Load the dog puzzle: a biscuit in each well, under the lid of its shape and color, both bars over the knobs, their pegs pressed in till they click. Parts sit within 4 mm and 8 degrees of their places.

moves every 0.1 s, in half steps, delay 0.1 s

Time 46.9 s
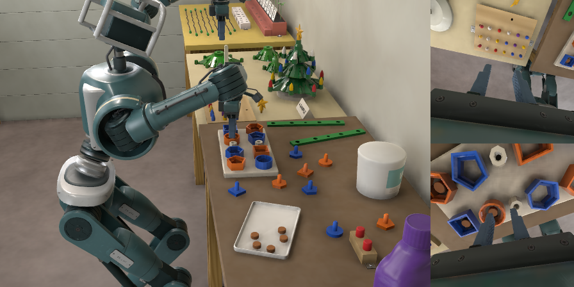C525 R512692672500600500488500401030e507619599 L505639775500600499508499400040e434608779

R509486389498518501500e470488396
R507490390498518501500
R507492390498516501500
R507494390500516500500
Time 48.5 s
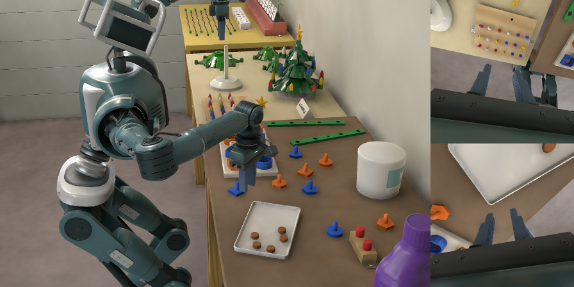C525 R520689580499600500442500419030e464639530 L505639775500600499508499400040e434608779

R510520391499516498500
R509524398497514499500
R507528410498514501500
R505532436498510501500
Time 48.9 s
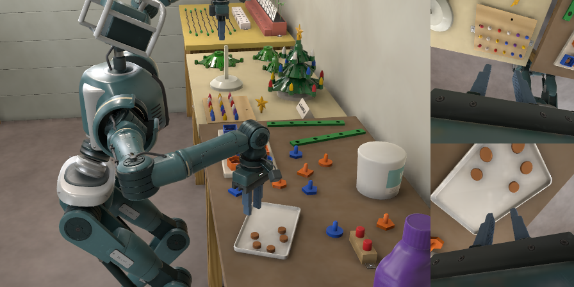C525 R522693558500600500433500426030e454648526 L505639775500600499508499400040e434608779

R504532464
R501522486
hold
hold
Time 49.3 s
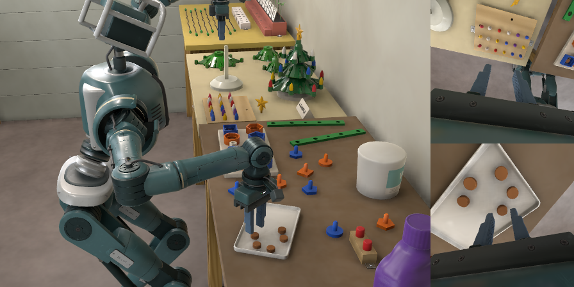C525 R523699549499600500429499429030e452651525 L505639775500600499508499400040e434608779

hold
R503510501499502498500
R504522503
R501526502
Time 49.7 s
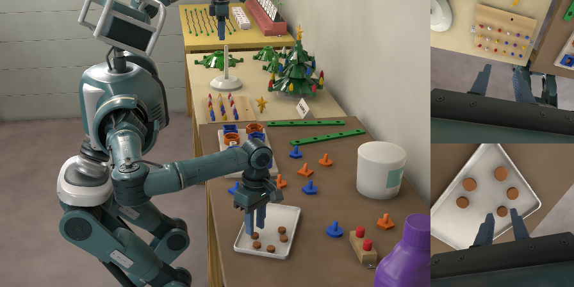C525 R523701549500600499429499430030e452651525 L505639775500600499508500400040e434608779

R500520500
R500510500
R500504500
hold
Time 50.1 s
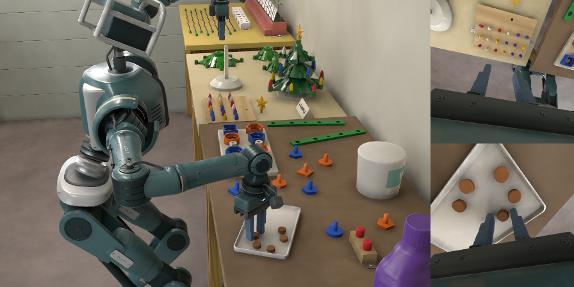C525 R523704549500600499429499430030e452651525 L505639775500600500508500400040e434608779

R500500500500500500497
R500500500500500500496
hold
R500500500500500500497
hold
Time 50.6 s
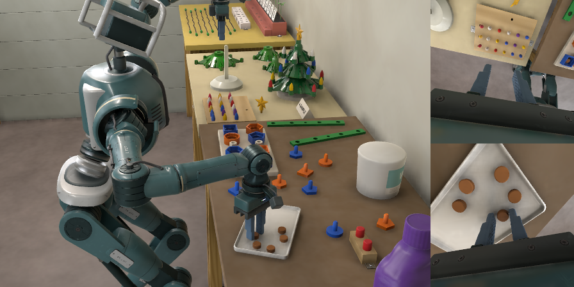C525 R523704549500600499429499430023e452651525 L505639775500600500508500400040e434608779

R500500500500500500497
hold
hold
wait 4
R498482510
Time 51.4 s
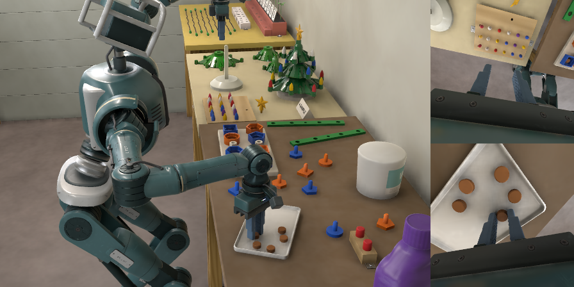C525 R523704549500600499429499430020e452651525 L505639775500600500508500400040e434608779

R497464524500500500497
R497456554500498500496
R496460582500496500509
R494466599500494500497
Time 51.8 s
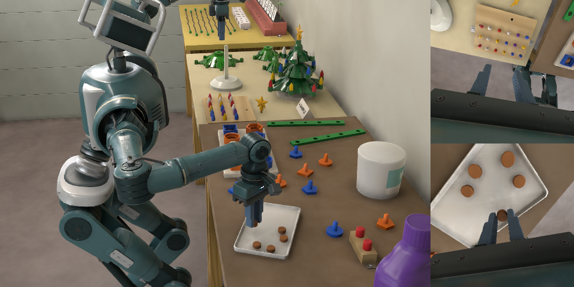C525 R522697557500600499429499429019e453650526 L505639775500600500508500400040e434608779

R490470605500494500496e545460517
R490474605501494502509e546454518
R491476607503496501497e552452525
R491482607503496501500
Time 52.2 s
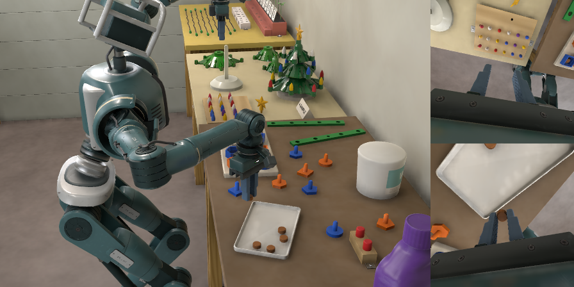C525 R520691578500600499432499426019e462642529 L505639775500600500508500400040e434608779

R491484607502494499496
R491486607500494500509
R493488606500494500500e565452554
R494490608502494499500e564452561
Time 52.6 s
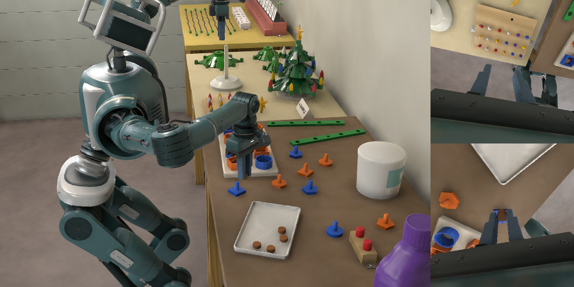C525 R518688600500600499435499424018e475633537 L505639775500600500508500400040e434608779

R494490608502494499500e563456566
R492494608e563462575
R491496607501496502500e560468579
R491500607501494502500e557474585
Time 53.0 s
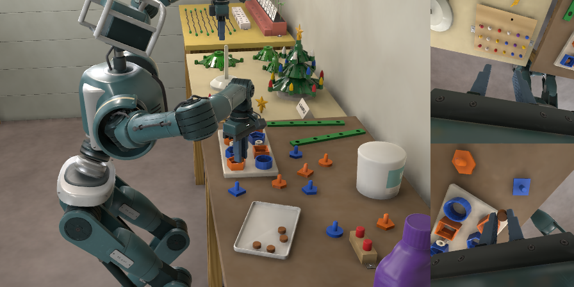C525 R516687623500600499438499422018e488623551 L505639775500600500508500400040e434608779

R493504606503494501500e552478590
R493510606502494499500
R492516600502494499500
R494524578
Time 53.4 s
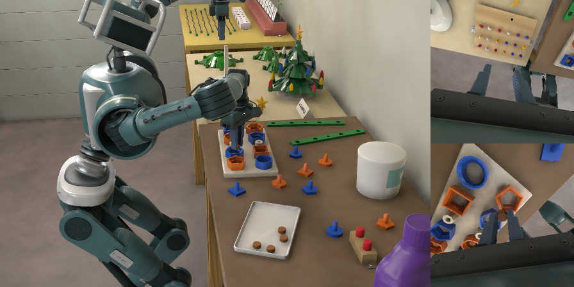C525 R514688645500600499441499419018e499619570 L505639775500600500508500400040e434608779

R497528554
R500532525
R499534507500498500500
R500522500
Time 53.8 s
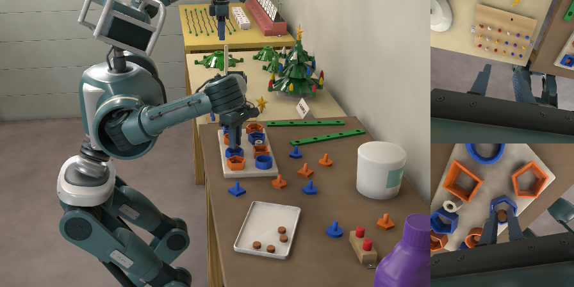C525 R514694654500600499442499419018e505620582 L505639775500600500508500400040e434608779

R500508500
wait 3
R499500498
hold
hold
R500500500500502500510
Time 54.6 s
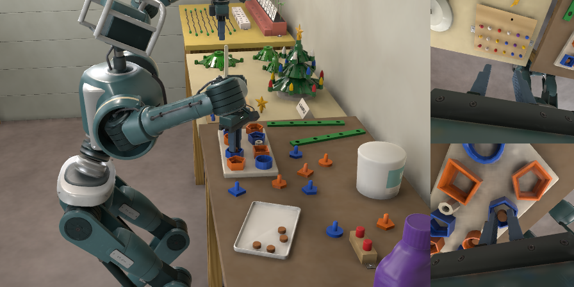C525 R513696654500600499443499418018e505622582 L505639775500600499508500400040e434608779

R500500500500502500508
R500500500500500500500
hold
hold
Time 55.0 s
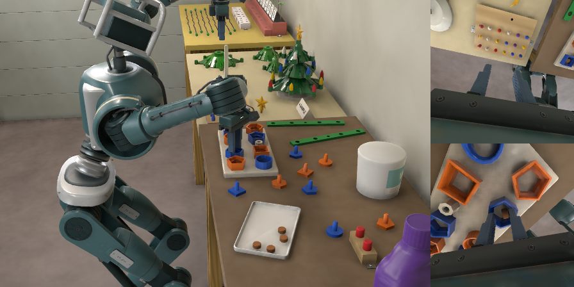C525 R513696654500600499442499419026e505622582 L505639775500600499508500400040e434608779

hold
hold
R495500498500500500474
R492500498
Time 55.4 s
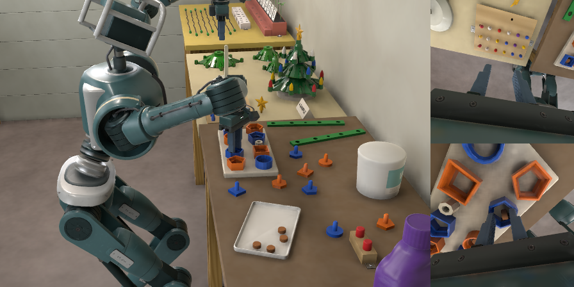C525 R513696654500600499442499418026e505622582 L505639775500600499508500400040e434608779

R492500498e496492500
R493502499
R495504498
R497506499
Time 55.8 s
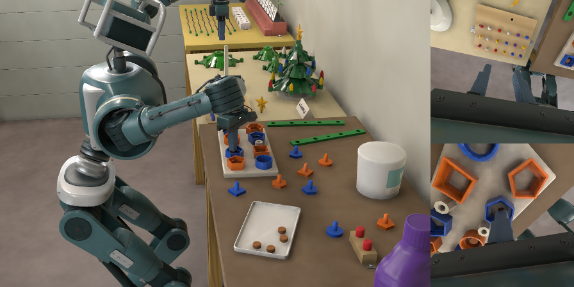C525 R512696654500600499442499418000e505621582 L505639775500600499508499400040e434608779

R500506500
hold
R500502500
hold
R500502500
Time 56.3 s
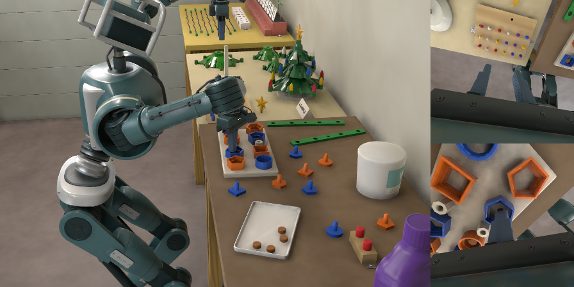C525 R511697654500600499442499418000e505621582 L505639775500600500508500400040e434608779

hold
hold
R500502500
hold
R500502500
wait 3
R501500502
R504498503
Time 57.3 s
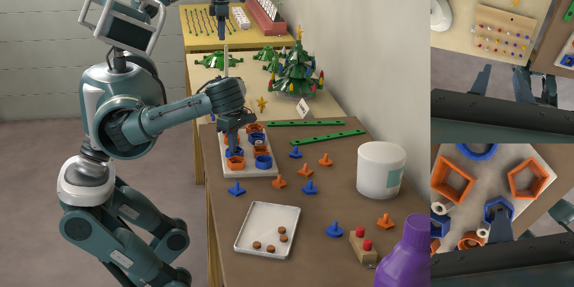C525 R511697654500600499442499418000e505621582 L505639775500600500508500400040e434608779

R506498503
R507500505
R507500505
R507502505
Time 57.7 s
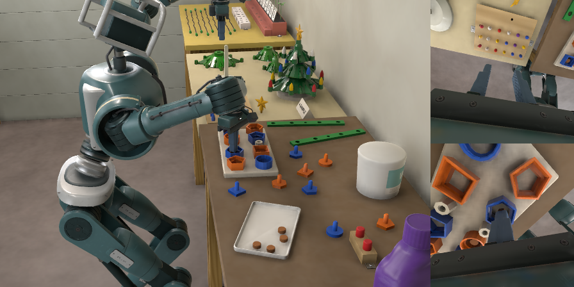C525 R512697654500600499442499418000e505621582 L505639775500600500508500400040e434608779

R507502505
R507502505
R506498503
R503494501
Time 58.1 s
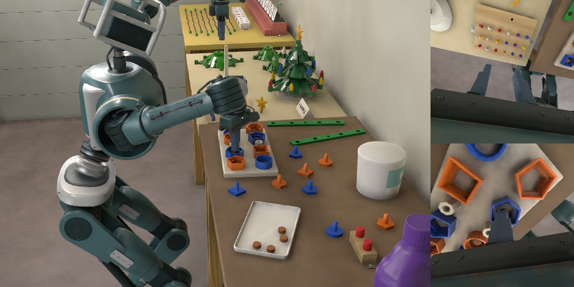C525 R514697655500600499442499418000e506622584 L505639775500600500508500400040e434608779

R499492498
R497494495500500500526
R497496495
hold
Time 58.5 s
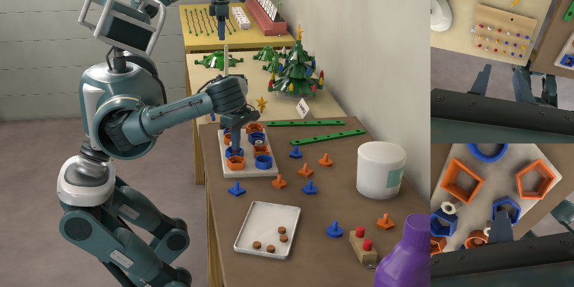C525 R514696655500600499442499418000e506621583 L505639775500600499508499400040e434608779

hold
hold
hold
hold
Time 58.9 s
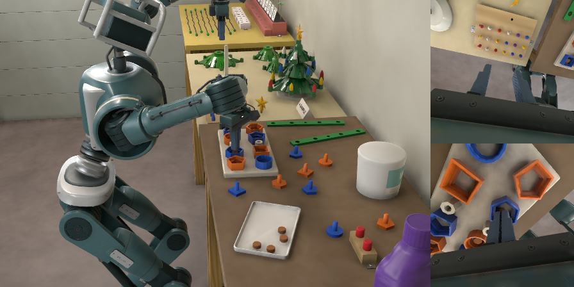C525 R514696655500600499442499418006e505621583 L505639775500600499508500400040e434608779

hold
hold
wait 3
R501500502500500500474
hold
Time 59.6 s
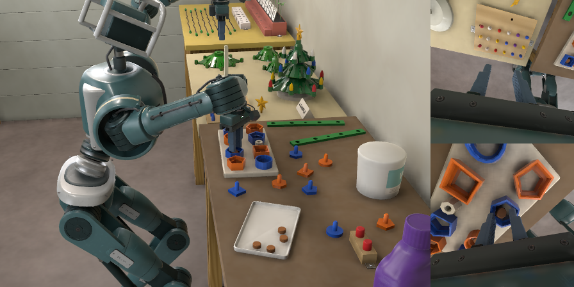C525 R514696655500600499442499418026e505621583 L505639775500600500508500400040e434608779

R500502504
R500506504
R501508502
R501506502
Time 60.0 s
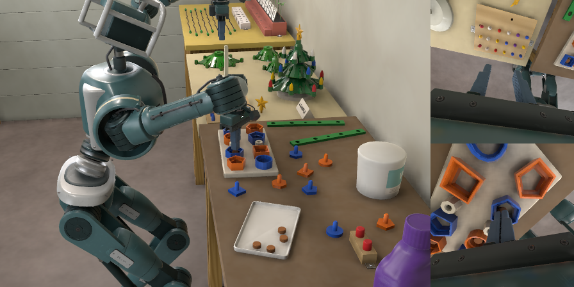C525 R514696656499600499442499418000e506621584 L505639775500600500508500400040e434608779

R500506500
hold
R500504500
R500500500
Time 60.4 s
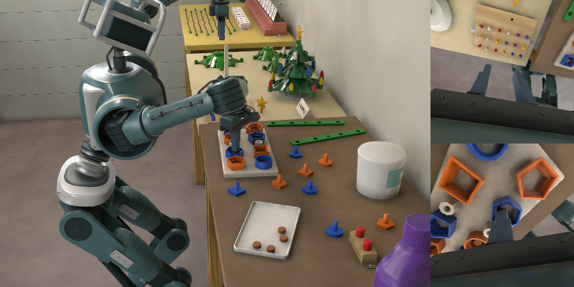C525 R514697656500600499442499418000e506622584 L505639775500600499508500400040e434608779

hold
hold
hold
hold
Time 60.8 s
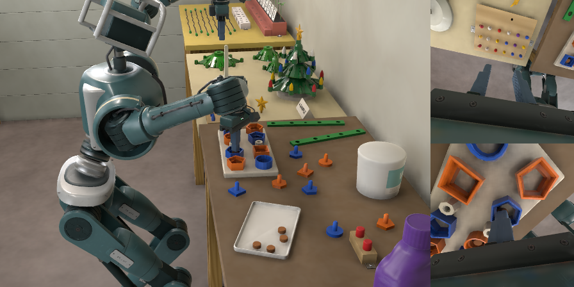C525 R514697656499600499442499418000e506622584 L505639775500600500508500400040e434608779

hold
hold
hold
R500502500
hold
hold
R500500500
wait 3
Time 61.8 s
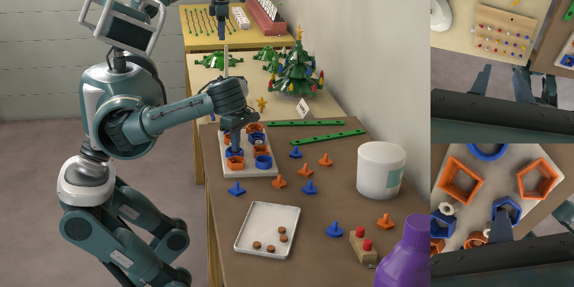C525 R514697656499600499442499418000e506622584 L505639775500600500508500400040e434608779

hold
hold
hold
R500502500
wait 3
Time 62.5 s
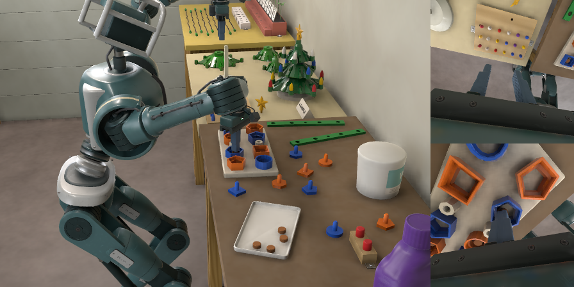C525 R514697656500600499442499418000e506622584 L505639775500600500508500400040e434608779

R501502502
hold
R503500501
hold
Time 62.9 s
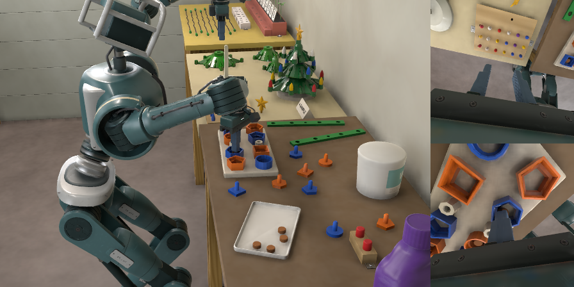C525 R514698656500600499442499418000e506622584 L505639775500600499508500400040e434608779

R501500502
hold
hold
hold
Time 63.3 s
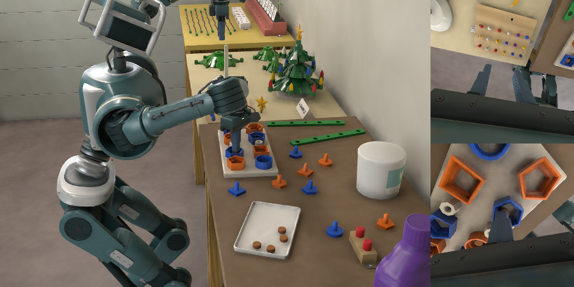C525 R514698656500600499442499418000e506622584 L505639775500600499508499400040e434608779

hold
R499498498
R498498496
R498498496
R498500496
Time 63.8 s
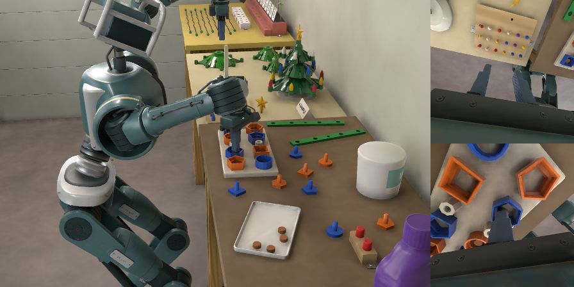C525 R514697656499600499442499418000e506622584 L505639775500600500508500400040e434608779

R499502498
hold
hold
R501502502
hold
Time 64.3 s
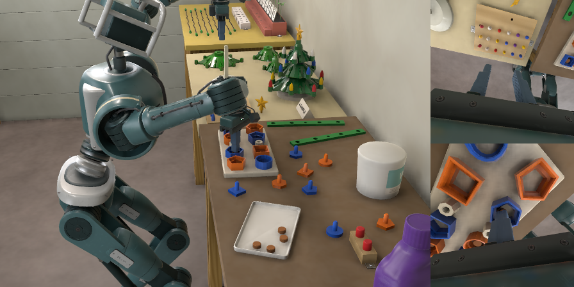C525 R514698655500600499442499418000e506622584 L505639775500600500508500400040e434608779

hold
R500502500
hold
R501502502
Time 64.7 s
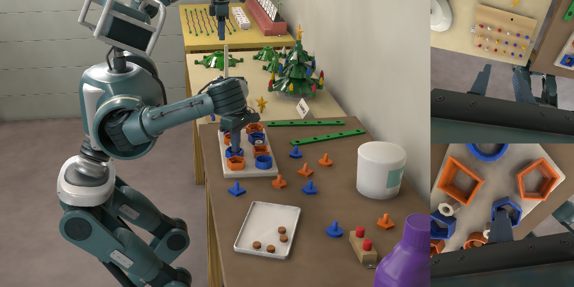C525 R514698656500600499442499418000e506622584 L505639775500600500508500400040e434608779

hold
hold
R500502500
hold
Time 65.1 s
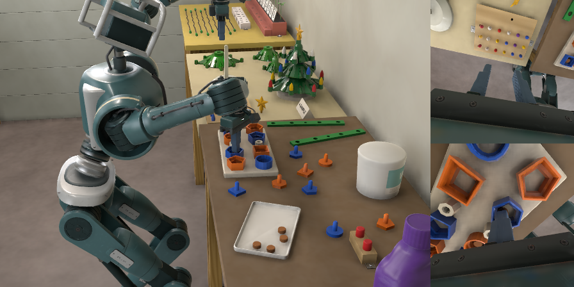C525 R514698656500600499442499418000e506622584 L505639775500600500508500400040e434608779

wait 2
R499500498
hold
R498500496
hold
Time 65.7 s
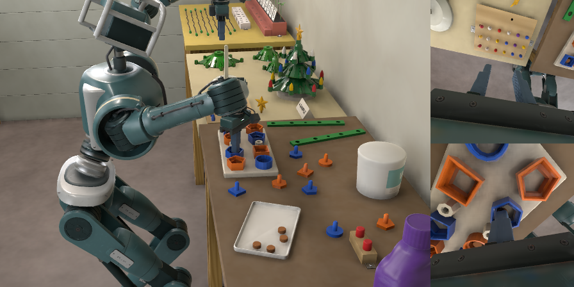C525 R514699656499600499442499418000e506623584 L505639775500600500508500400040e434608779

R498500496
hold
R498502496
hold
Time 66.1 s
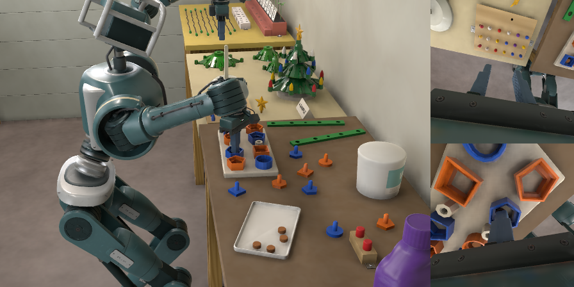C525 R514699655500600499442499418000e506623583 L505639775500600500508500400040e434608779

hold
R500502500
hold
hold
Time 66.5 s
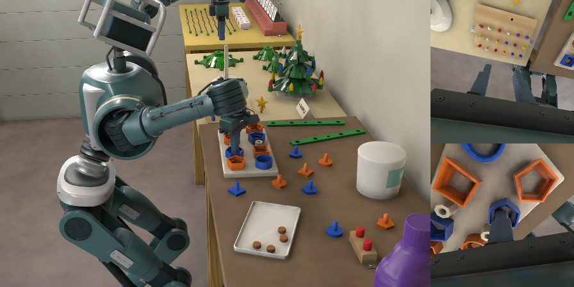C525 R514699655500600499442499418000e506623583 L505639775500600499508500400040e434608779

R500502500
hold
R500502500
hold
R500502500
hold
R500500500
hold
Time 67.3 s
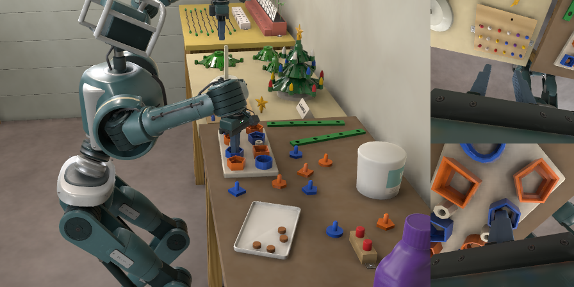C525 R514700655500600499442499418000e506623583 L505639775500600500508500400040e434608779

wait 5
R500502500
hold
R497504499
hold
hold
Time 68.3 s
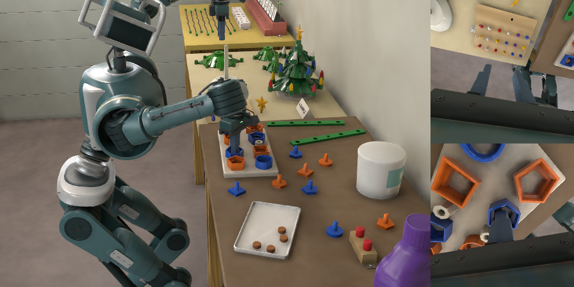C525 R513700655500600499442499418000e506623583 L505639775500600500508500400040e434608779

R500500500
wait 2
R499502498
R498502496
R499502494
R499500494
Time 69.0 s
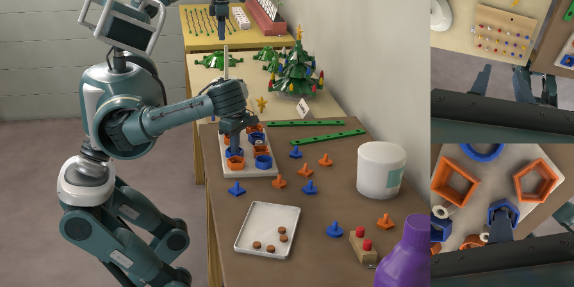C525 R513700654500600499442499418000e506623583 L505639775500600499508499400040e434608779

R500498496499500498500
R499496498
R502496504
R504498507
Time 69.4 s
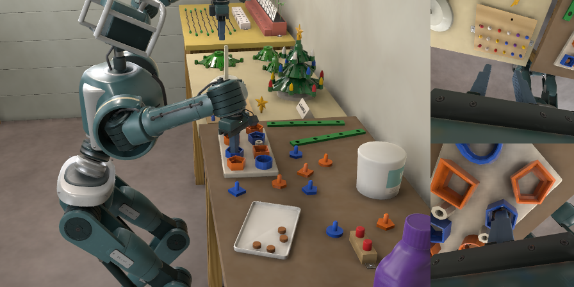C525 R513699654500600499442500418000e506623582 L505639775500600499508499400040e434608779

R503502505
R501504502
R499504498
hold
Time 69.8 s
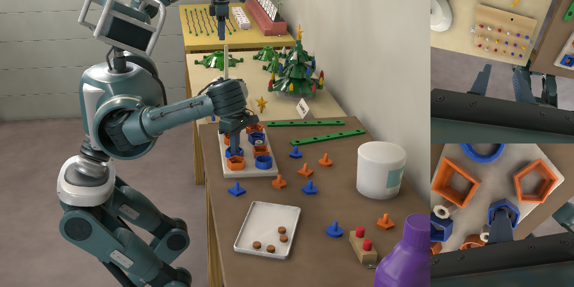C525 R513699654500600499442500418000e506623583 L505639775500600499508500400040e434608779

R498502496
R498502496
hold
R499498498
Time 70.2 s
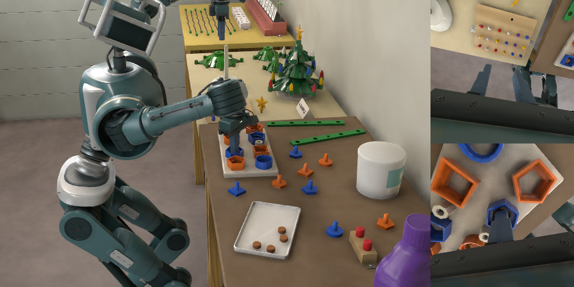C525 R513700654500600499442500418000e506623582 L505639775500600500508500400040e434608779

R500492500
R501486502
R502482504
R503484501500500500526
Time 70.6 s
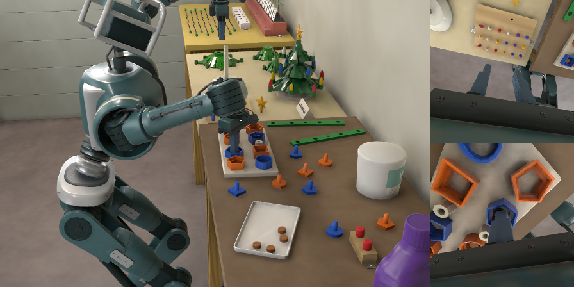C525 R513698654500600499442499418000e506622582 L505639775500600499508500400040e434608779

R501490502
R500496500
hold
hold
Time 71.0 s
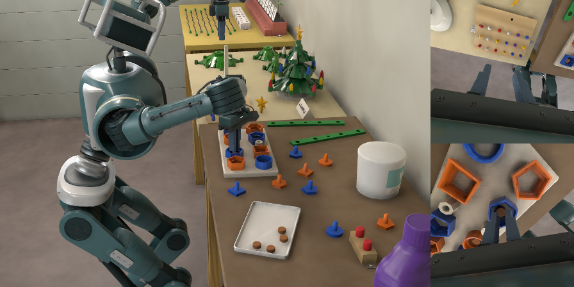C525 R513696654500600499442499418017e505621582 L505639775500600500508500400040e434608779

hold
hold
hold
R503486485500502500500
R509472466500504500504
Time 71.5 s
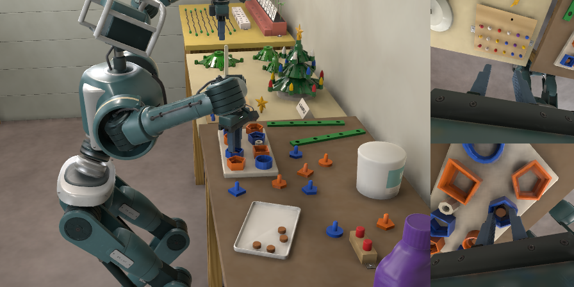C525 R513696654500600499442499418026e505621582 L505639775500600500508500400040e434608779

R518466436500506500500
R524470413500508500500
R525478398500510500500e455504411
R526486396500510500500e450508415
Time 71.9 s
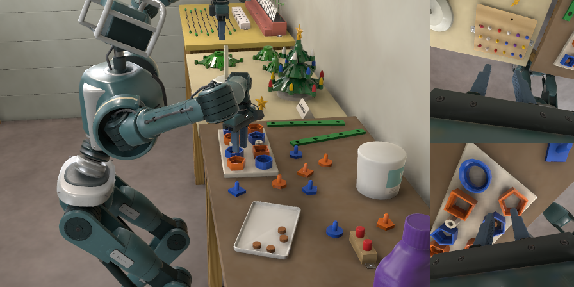C525 R517689640500600499438500421030e500621570 L505639775500600499508499400040e434608779

R527490397500510500500e451516422
R527492397500510500500e452524426
R526496396498512501500e451524433
R526500396498512501500e450526440
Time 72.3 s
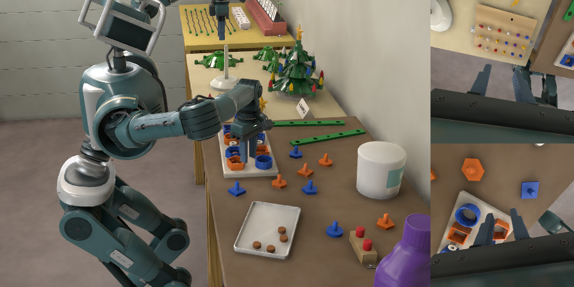C525 R523687618500600500433500426030e490624553 L505639775500600499508499400040e434608779

R529502396500510500500e451528447
R529502396500510500500
R526506396498510501500
R526508396497510499500
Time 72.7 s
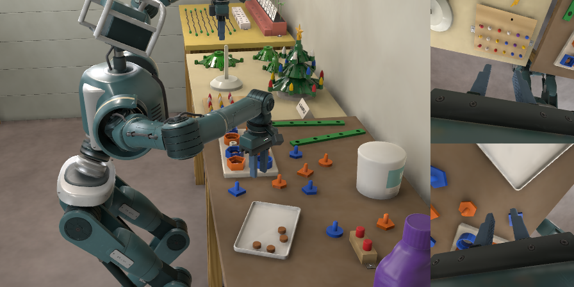C525 R529687597500600500427500432030e480630541 L505639775500600499508499400040e434608779

R527510397499510498500
R529512396500512500500
R527518397498512501500e472518481
R526522400498510501500e479516486
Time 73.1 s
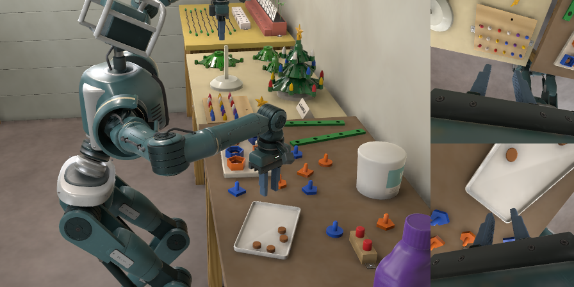C525 R535690575500600500422500438030e472637534 L505639775500600499508499400040e434608779

R525526407499508498500e483516489
R522532418500508500500e489514492
R516534444500506500500
R507534471
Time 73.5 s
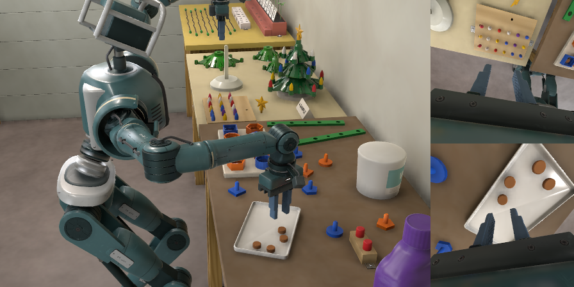C525 R540695557499600501418500442030e469640532 L505639775500600499508500400040e434608779

R503522489
hold
hold
hold
hold
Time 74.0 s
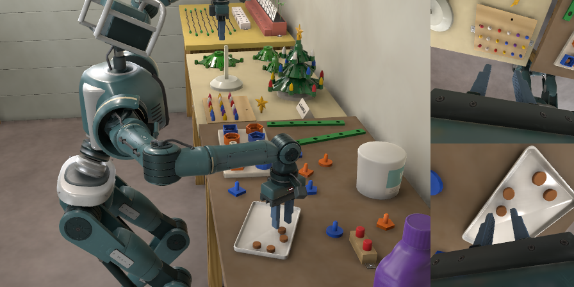C525 R540699555500600500418500443030e469641532 L505639775500600499508499400040e434608779

R503510501
R503522501498500501500
R503526501
R500520500
R500512500
